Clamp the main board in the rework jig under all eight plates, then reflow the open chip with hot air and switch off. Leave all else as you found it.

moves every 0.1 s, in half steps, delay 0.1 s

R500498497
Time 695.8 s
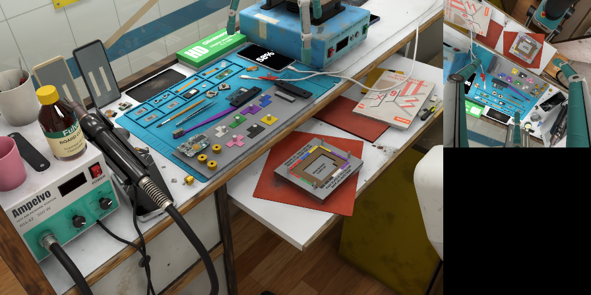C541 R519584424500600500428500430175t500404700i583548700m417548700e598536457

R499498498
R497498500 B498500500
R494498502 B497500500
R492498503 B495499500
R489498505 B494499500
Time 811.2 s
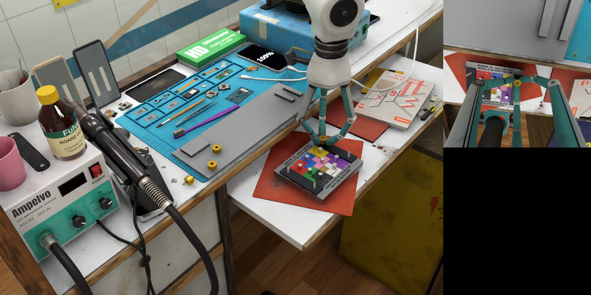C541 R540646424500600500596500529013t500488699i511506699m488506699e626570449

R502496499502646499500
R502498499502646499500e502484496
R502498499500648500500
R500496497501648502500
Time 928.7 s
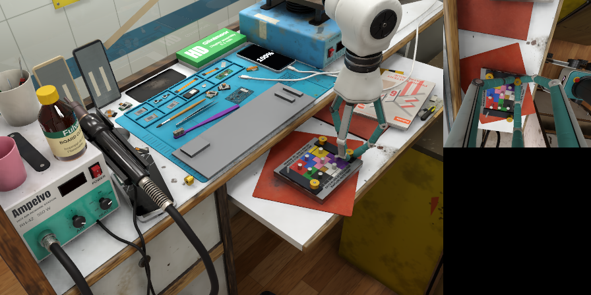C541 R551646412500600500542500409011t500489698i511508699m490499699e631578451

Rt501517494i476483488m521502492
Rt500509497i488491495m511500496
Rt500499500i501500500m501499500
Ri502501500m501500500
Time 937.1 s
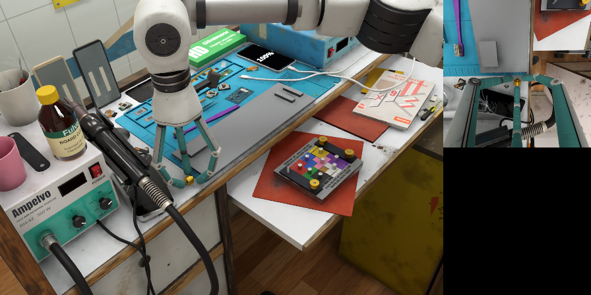C541 R472635389500600500522500403024t500482699i516509699m484509700e560571408

hold
hold
Rt500502500i497499500m503499500
Rt500504500i496498500m505498500
Rt500504500i496498500m505497500
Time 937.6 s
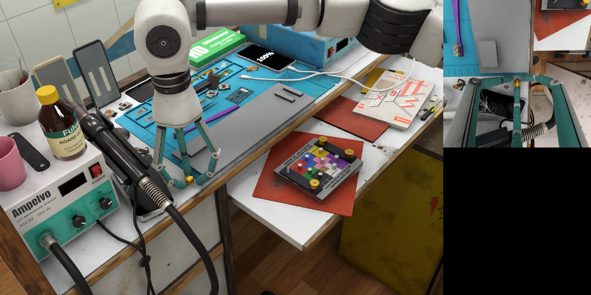C541 R472635389500600500522500403020t500483699i515508699m486508700e560572408

Rt500504500i496498500m505497500
Rt500504500i496498500m505497500
Rt500499500i499500500m501499499
Rt500503499i495497498m506496497
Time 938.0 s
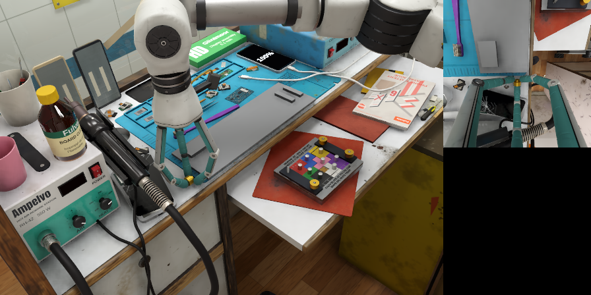C541 R472635389500600500522500403012t500487700i512506700m490506700e560572408

Rt500508497i490494496m511494495
Rt500510497i488493495m513493495
Rt500509497i488495496
R502496499
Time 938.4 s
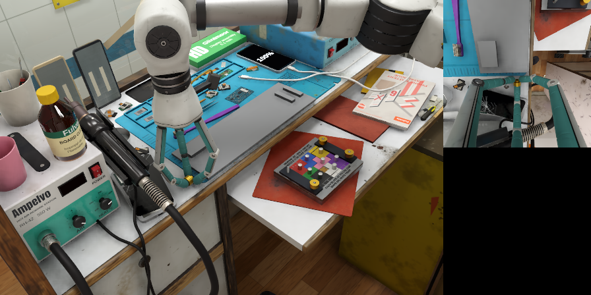C541 R472635389500600500522500403010t500488699i510505699m491506699e560572408

R503480500
R509462506
R527460527
R550470553
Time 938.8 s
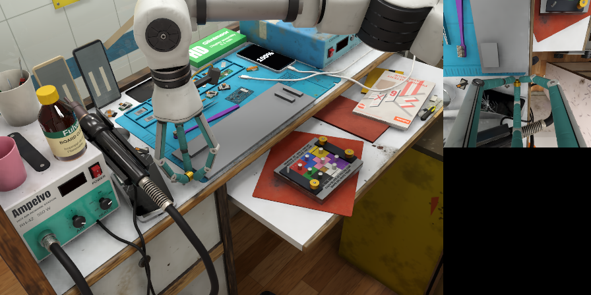C541 R473632390500600500522500403010t500489699i510505699m491506699e560571408

R565484571
R569494576
R557502563
R542510546
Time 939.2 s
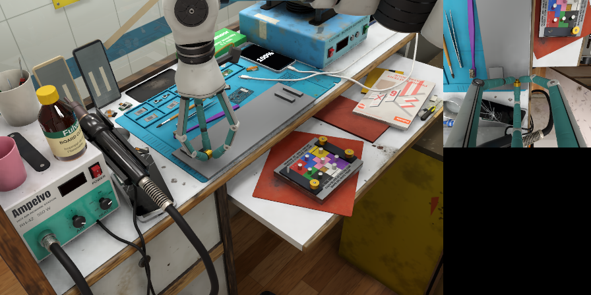C541 R483629401499600500522500403010t500489699i510505699m491506699e569568418

R526512526
hold
hold
hold
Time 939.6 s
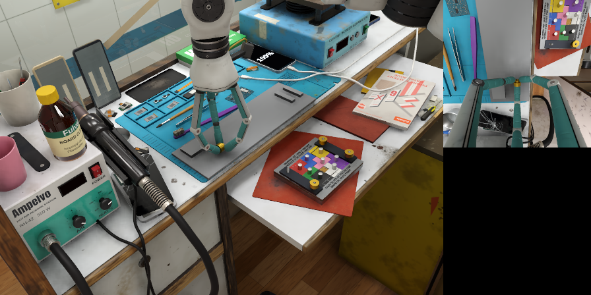C541 R487631406500600500522500403010t500489699i510505699m491506699e575569424

R500502497
R500504497
R500506497
R500504497
Ri488496495m512492495
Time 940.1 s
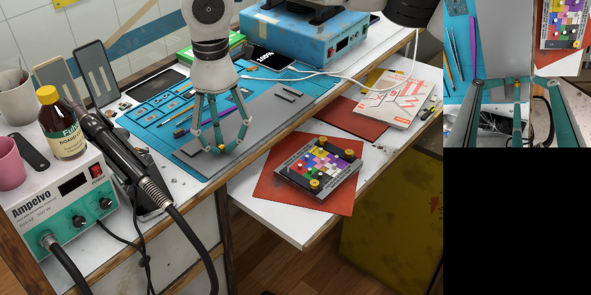C541 R487632406500600500522500403010t500489699i510505699m491506699e575570425

hold
hold
Rt500506498i492497497m510494496
Rt500502499i497499499m503498499
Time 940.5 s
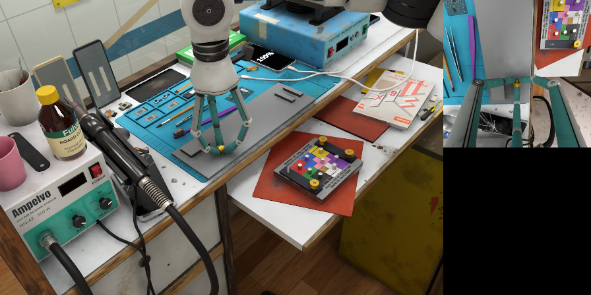C541 R488632406500600500522500403010t500489699i509506699m490505700e575570425

Rt500499500i501500500m500501500
Rt500499500i501500500m499501500
Rt500498500i502501500m499501500
Rt500498500i502501500m498501500
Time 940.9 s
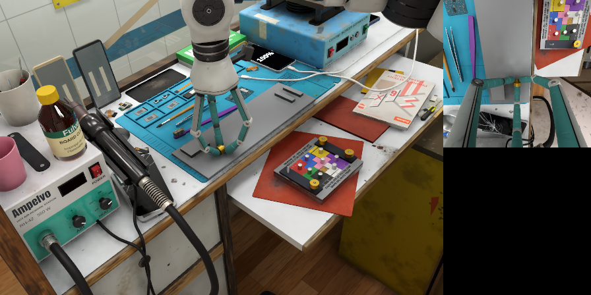C541 R488632406500600500522500403013t500487699i511506699m489506700e575570425

Rt500494500i505503500m494503500
Rt500489500i509505500m490506499
Rm492505500
Rt500495501i505503501
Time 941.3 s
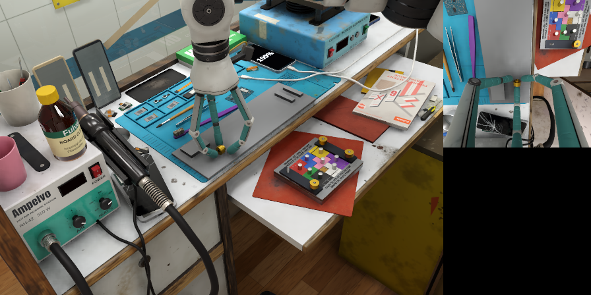C541 R488632406500600500522500403027t500480699i517510699m483510700e575570425

R500498497502500499500
R500494497507500493500
R502490499514500485500
R502486499519500482500
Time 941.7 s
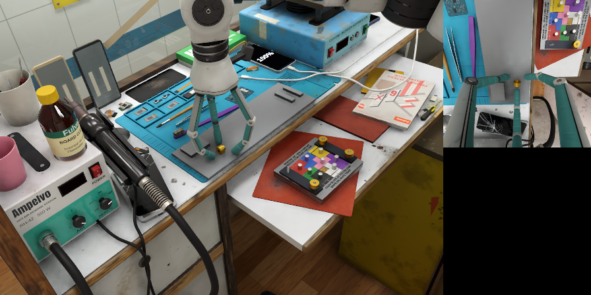C541 R488632406501600501522501403038t500475700i522513700m478512700e574570424

R502486499520500481500
R502490499514500485500
R502494499509500491500
hold
